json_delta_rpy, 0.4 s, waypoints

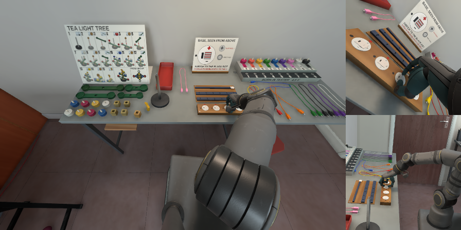R 391 -77 21, 5 -2 -100, 100 3 5, 9, tips 15 24 90, 15 53 92, 6 37 55. Base. Camera 10 165 479, 56 5 -83, 9 -100 0

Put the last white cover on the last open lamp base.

{"arm": {"position": {"x": 138.0, "y": -55.3, "z": 6.2}, "rotation": {"roll": 1.0, "pitch": 0.3, "yaw": 3.2}, "grip": 0.14, "thumb": {"thumb_x": -1.0, "thumb_y": -1.0, "thumb_z": 0.0}, "index": {"index_x": -1.0, "index_y": 4.0, "index_z": 0.0}, "middle": {"middle_x": -1.0, "middle_y": -0.2, "middle_z": 6.9}}, "base": {"forward": 0.0, "left": 0.1, "turn_left": 0.0}}
